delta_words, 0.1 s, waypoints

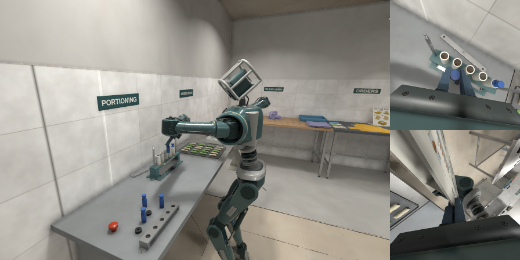R 384 451 1553, 12 68 -72, 80 -50 -34, 2. L -187 414 1217, -57 82 5, 11 1 99, 21. Base. Camera 638, 0 25 97, 100 -1 0

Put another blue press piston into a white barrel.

R right 0 tipaway 0 close 2 L up 16 away 89 cw 14 close 4 B500500500
